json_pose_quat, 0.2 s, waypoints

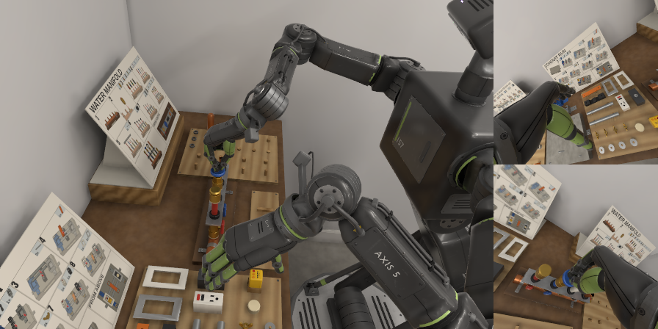R 553 -47 1047, 1 0 -100, 96 -28 1, 0, tips 15 42 124, 23 49 125, 6 48 124, -10 41 60, -21 40 54. L 518 299 1113, 0 0 -100, -100 0 0, 96, tips 15 12 123, 21 -106 124, 4 -106 125, -13 -107 122, -28 -104 102. Base. Camera 584 650 1635, -11 -76 -64, -99 8 8
{"right": {"position": [0.553, -0.047, 1.047], "rotation": [0.001, 0.799, 0.601, 0.004], "gripper": 0.000, "thumb": [0.015, 0.042, 0.124], "index": [0.023, 0.049, 0.125], "middle": [0.006, 0.048, 0.124], "ring": [-0.010, 0.041, 0.060], "little": [-0.021, 0.040, 0.054]}, "left": {"position": [0.518, 0.299, 1.113], "rotation": [0.000, 0.707, -0.707, 0.000], "gripper": 0.096, "thumb": [0.015, 0.012, 0.123], "index": [0.021, -0.106, 0.124], "middle": [0.004, -0.106, 0.125], "ring": [-0.013, -0.107, 0.122], "little": [-0.028, -0.104, 0.102]}, "base": [0.000, 0.000, 0.000]}

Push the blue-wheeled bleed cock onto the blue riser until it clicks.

{"right": {"position": [0.555, -0.048, 1.053], "rotation": [0.005, 0.798, 0.602, 0.001], "thumb": [0.017, 0.057, 0.118], "index": [0.021, 0.043, 0.123], "middle": [0.005, 0.042, 0.121], "ring": [-0.010, 0.041, 0.058], "little": [-0.021, 0.040, 0.052]}, "left": {"position": [0.520, 0.299, 1.113], "rotation": [0.000, 0.707, -0.707, -0.001]}}
